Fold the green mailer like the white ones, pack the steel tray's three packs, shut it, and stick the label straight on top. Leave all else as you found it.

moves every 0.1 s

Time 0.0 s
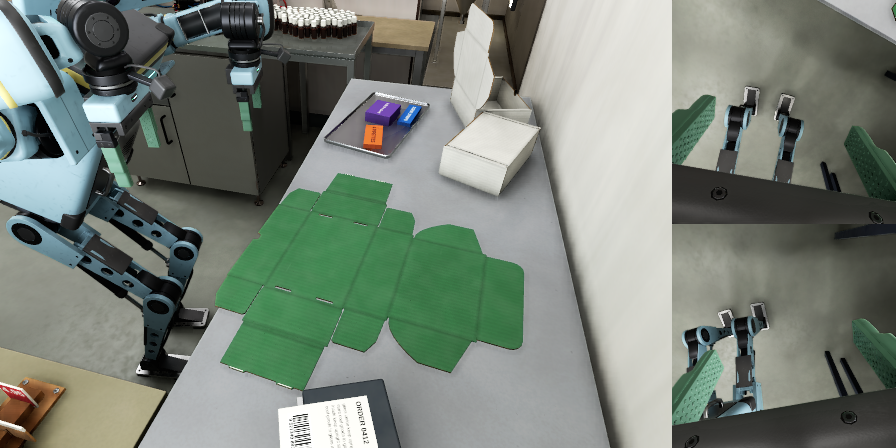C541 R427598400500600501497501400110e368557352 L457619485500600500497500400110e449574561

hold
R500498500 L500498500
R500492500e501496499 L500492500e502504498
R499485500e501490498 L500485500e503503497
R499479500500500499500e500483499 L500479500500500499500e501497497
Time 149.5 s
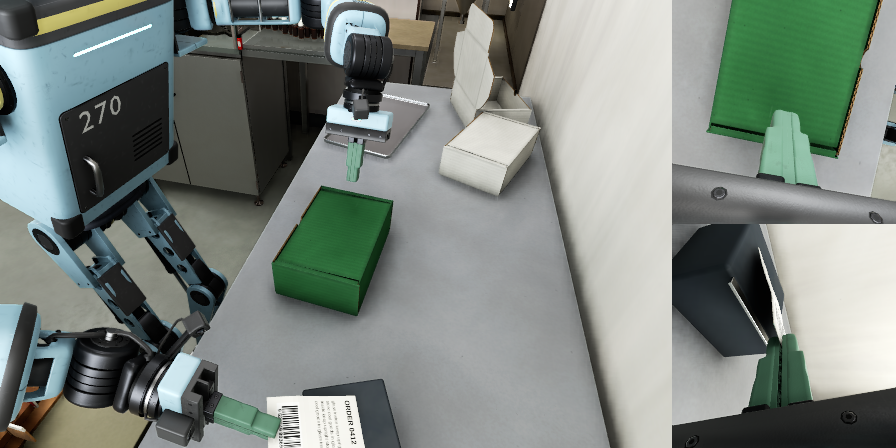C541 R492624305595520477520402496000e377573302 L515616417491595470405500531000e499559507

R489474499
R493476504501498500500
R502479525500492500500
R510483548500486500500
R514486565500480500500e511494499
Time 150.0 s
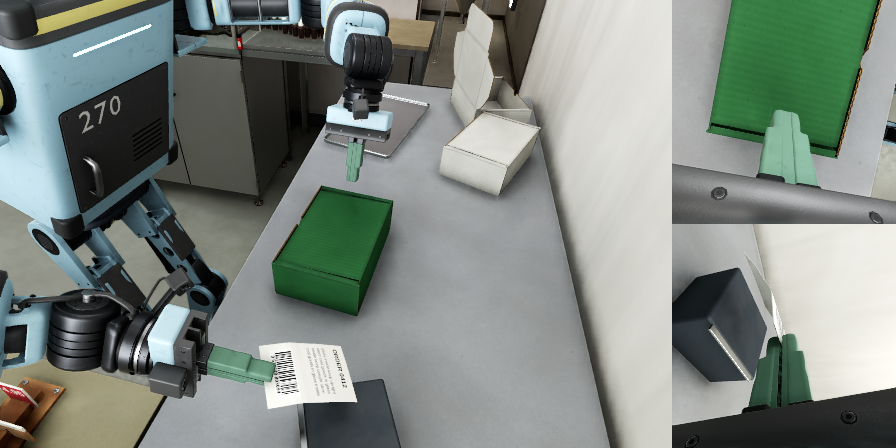C541 R492613319597521491521402498000e372568301 L515616417491595470405500530000e499559507

R515491571500476500500
R515495568500474500500
R514498561500474500500
R510501543499480500500
R506502525500487500500
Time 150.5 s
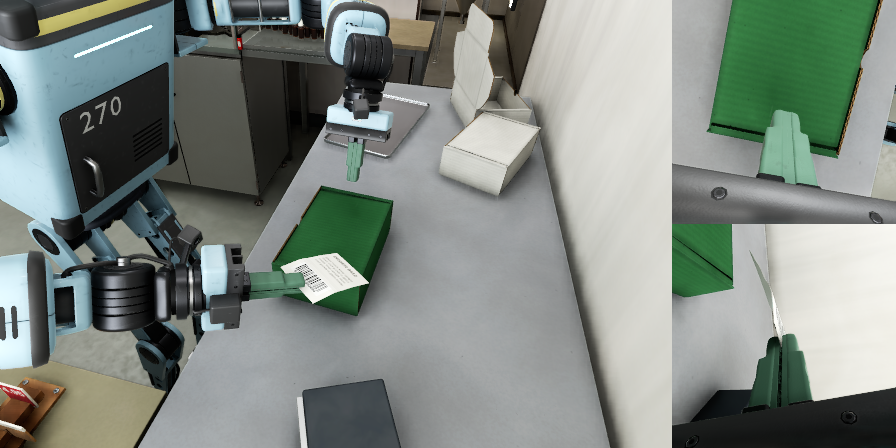C541 R498611350593521532519402507000e381571302 L515616417491595470405500530000e499559508

R504500518500490500500
R503500517500491500500e504513503
R504500518500491500500e504518504
R505501518500491500500e502529507
R505502521500489500500e503538511
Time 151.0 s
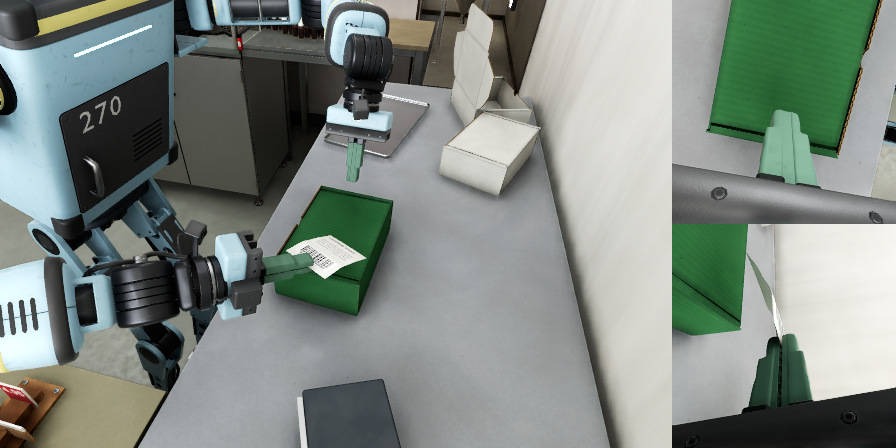C541 R500611360585521548518402511000e383581305 L515616417491595470405500530000e499559508

R507500533500485500500e512541515
R510501544500482500500
R511502546500483500500
R511504543500487499500
R509508539500491500500
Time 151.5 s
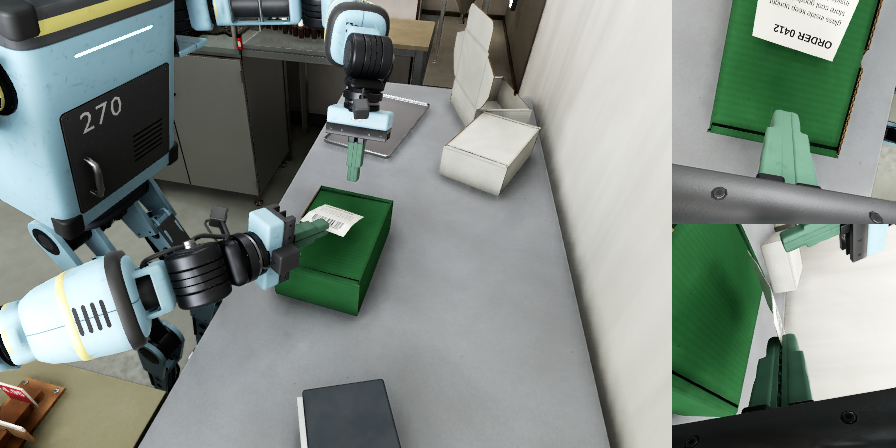C541 R504613383569520570514402515000e394597314 L515616417491595470405500530000e499559508

R507508532500493500500
R504503517
hold
R500500499
hold
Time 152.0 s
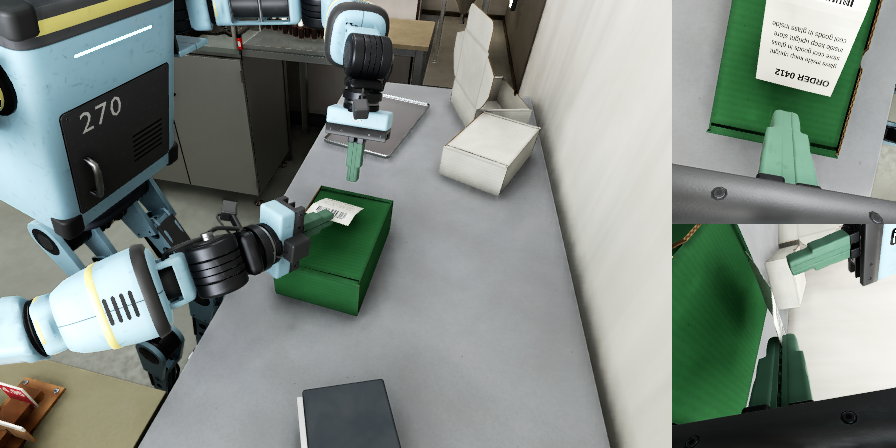C541 R505614389565521573513402516000e399600317 L515616417491595470405500531000e499559508

R501502499
R502507499499501501500
R503511499498501502500 L500501499
R502511498498501503500 L499503497
R501510498497501503500 L497507492501500500500
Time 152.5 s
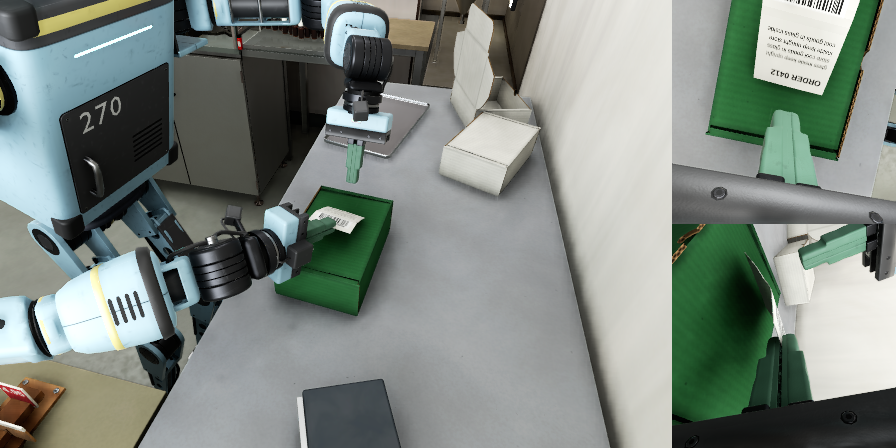C541 R506619389566525571516403518000e400600317 L515617416491595471405500530000e499559507

R500510498496500503500 L494514486502500500500
R500509497496500504500 L492518482
R500507497496500505500 L492520482501500499500
R499505498497500504500 L494519486501500499500
R499503499498500502500 L496517491
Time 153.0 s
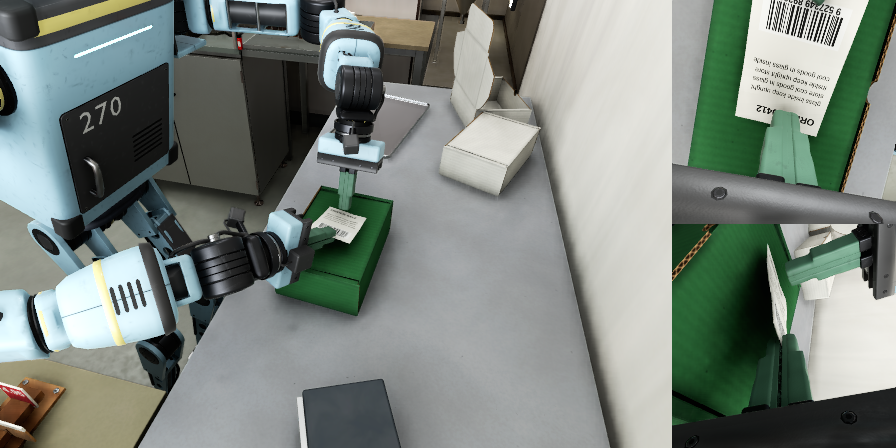C541 R506623388564534569523406525000e402595316 L511627407491596473405500531000e499564498

L498514494
L499512497
L499510498
L500509500501500500500
hold
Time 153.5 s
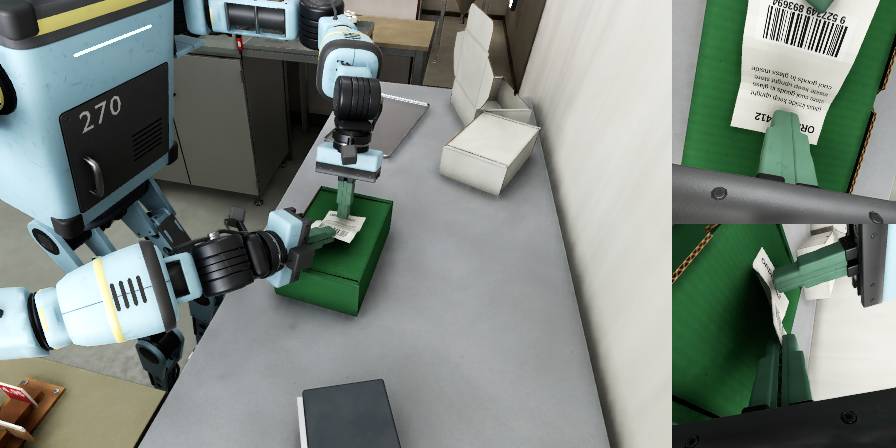C541 R506623388564534569522406526000e402594316 L511630406491596473405500531000e499566496

hold
hold
R500499499501500501514
hold
hold
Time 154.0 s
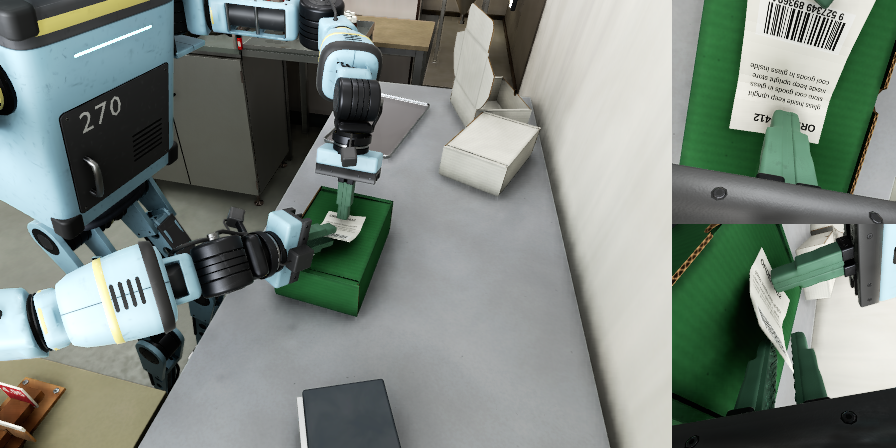C541 R506623388564534569522406525014e402594315 L511630406491596474405500531000e499566495

hold
R500499498
R499499494501500499500
R497500489502500498500
R495501483503500497500
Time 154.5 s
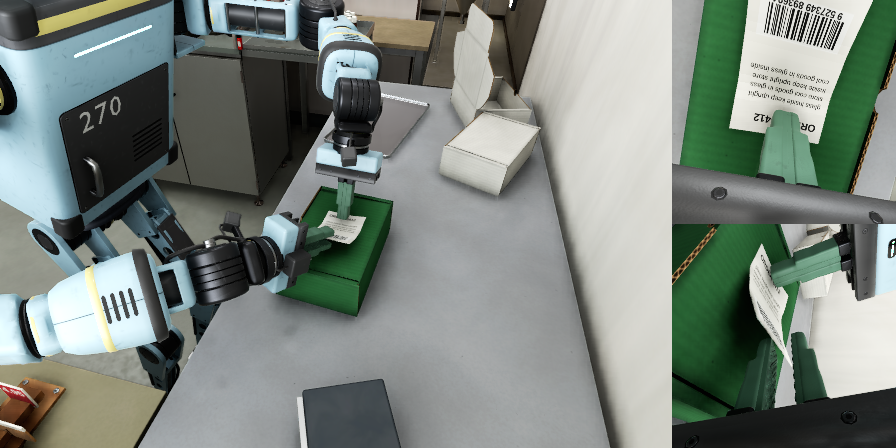C541 R505623385564531570521405523014e400596315 L511630406492596474405500531000e499566495

R493500479503500497500
R491499476502500498500
R489496475501500499500 L500504499
R484489473501500499500 L499498499
R480482474 L498494495e500493496
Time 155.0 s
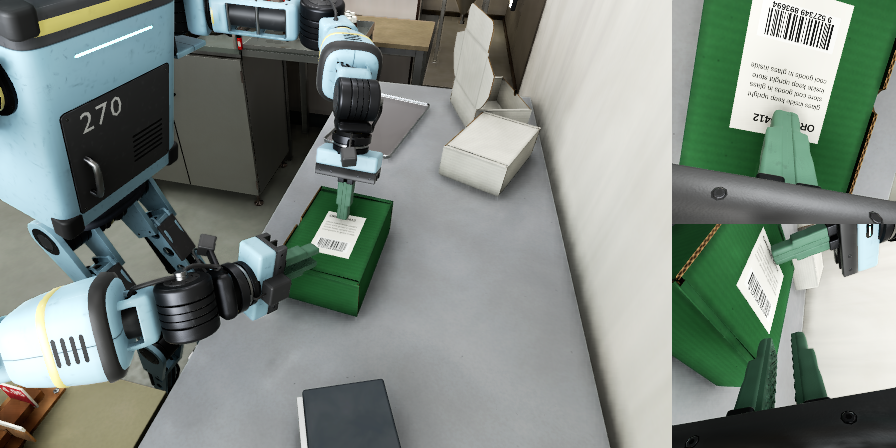C541 R499619371566527570518404520014e389598313 L511630406491596474405500531000e499566495

R479479474500501500500 L495491485
R480481476500502500500 L493493480
R482484477500503500500 L493499483
R484485479500503500500 L496505489
R486486482500503500500 L499511494
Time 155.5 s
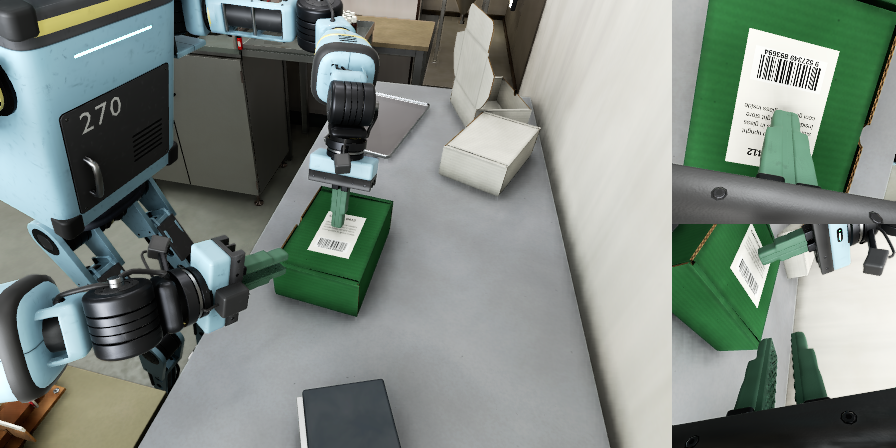C541 R489609358569527567519404520014e376590307 L508629398491596474405500531000e498565488

R489490486500502500500 L499513498
R494495493 L500508500
L500504499
L499498498
L497493493
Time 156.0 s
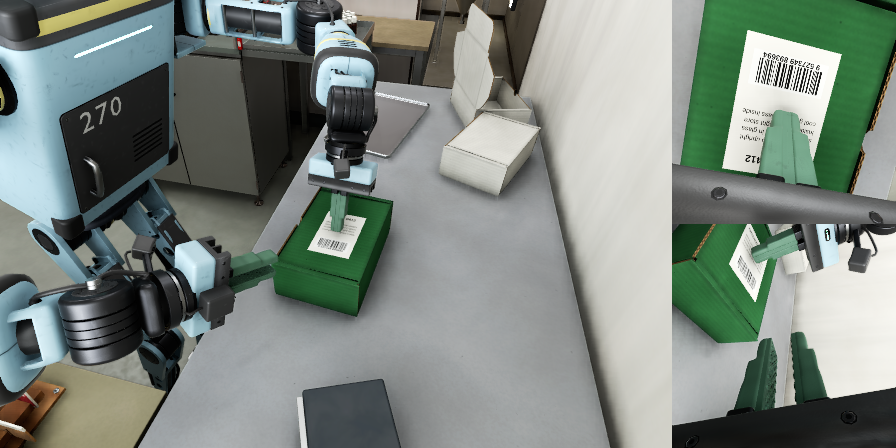C541 R487608355570527566519404519014e372588305 L508630397491596474405500531000e498566487

L494491483
L492494479
L493500483
L497505490
L499511495e498502494
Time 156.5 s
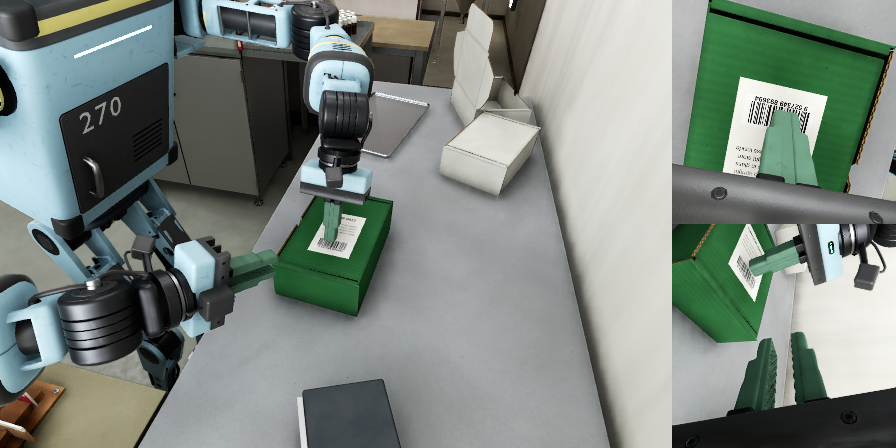C541 R487607355570527566519404519014e372588305 L505629389491596474405500531000e496566479

L500512498
L500508500
L500507500
hold
hold
R501500499
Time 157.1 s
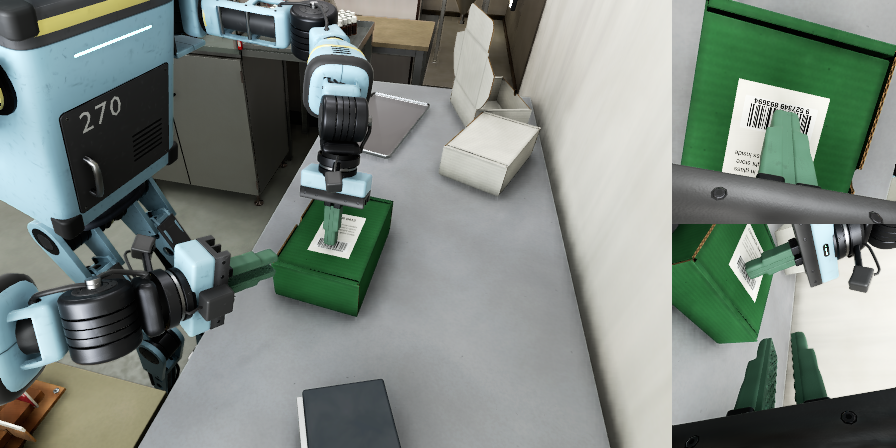C541 R487607355570527566519404519014e373588305 L505630389492596473405500531000e496566478

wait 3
R501500498
hold
R501501499
hold
hold
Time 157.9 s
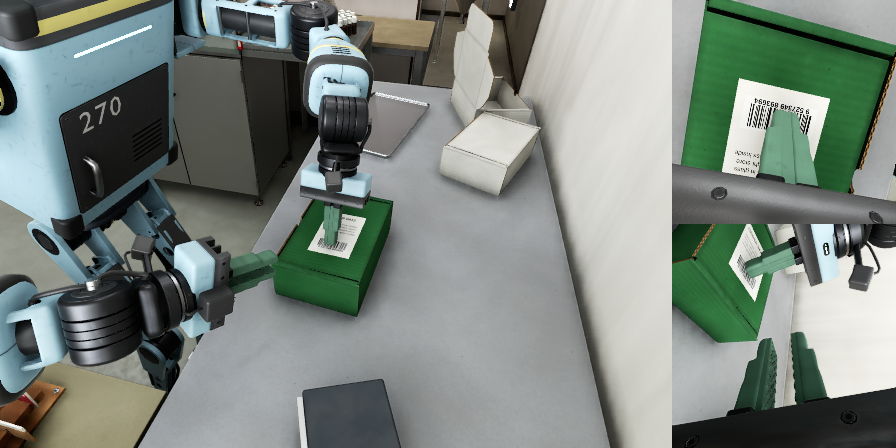C541 R487607355570527566519404519014e373588305 L505630389492596473405500531000e496566478

L501497502
L502486505500500500510
L503477508500500500507
L503476513500500500511
L504479519
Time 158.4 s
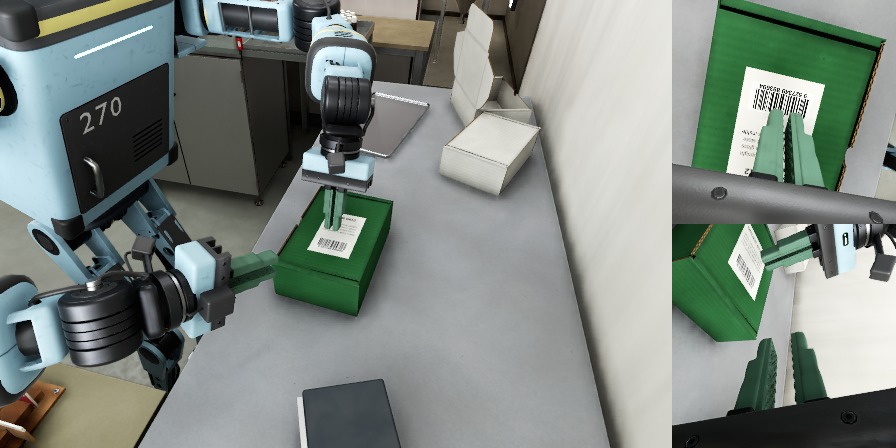C541 R487607355570527566519404519014e373588305 L506623392492596474405500531009e497562483

L507479524500500500520
L508480531e505486530
L509480537500500500512
L510482542
L510484546501501501510
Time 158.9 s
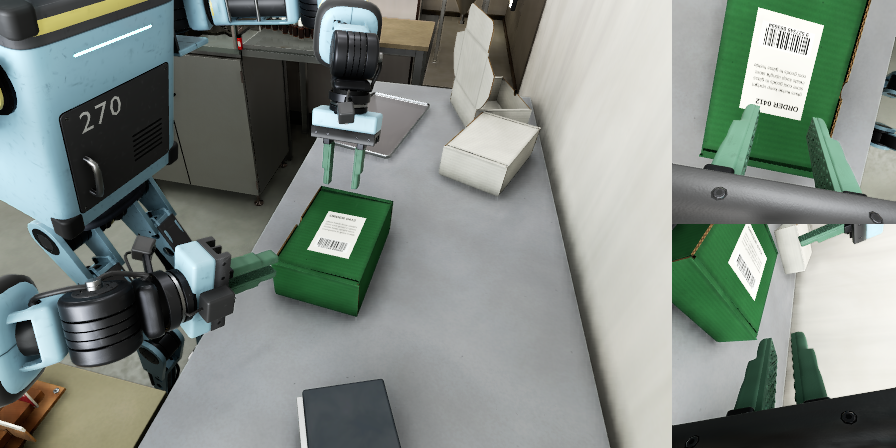C541 R487607355570527566519404519014e373588306 L510611410492596473405501530041e499556501

L511485547e499492542
L512486548501500500509e496491542
L511488548
L510489545501500500500
L506495528
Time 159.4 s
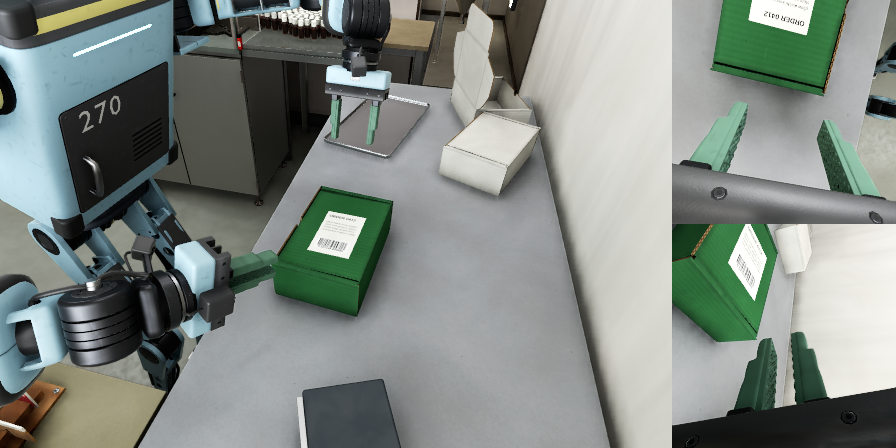C541 R487607355570527566519404519014e373588306 L515604436492596475405500531060e496553523

L502498509
hold
hold
R500500500500501500540
R500500500500501500540
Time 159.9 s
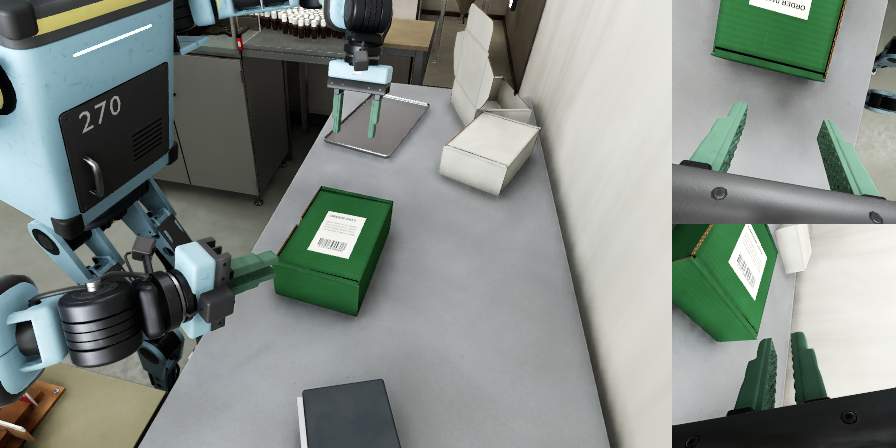C541 R487607355570527566519404519017e372588306 L516603438492597475405500531060e495553525

R500500500500500500540
R500500500500500500529
hold
hold
hold
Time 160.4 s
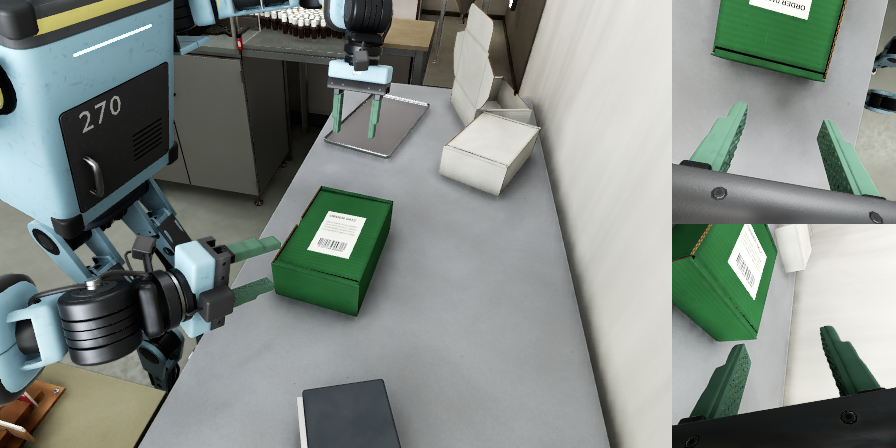C541 R487607355570527566519404519060e372588306 L516603438492597475405500531060e495553525

hold
hold
hold
hold
hold
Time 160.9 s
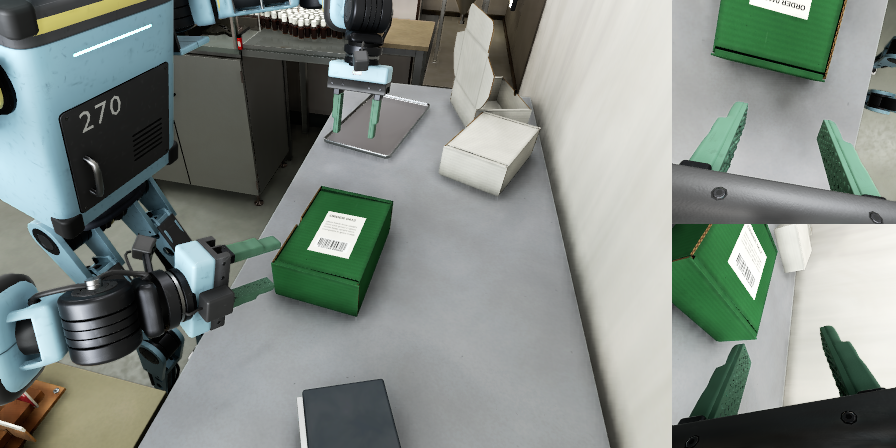C541 R487607355570527566519404519060e372588306 L516603438492597475405500531060e495553525

done
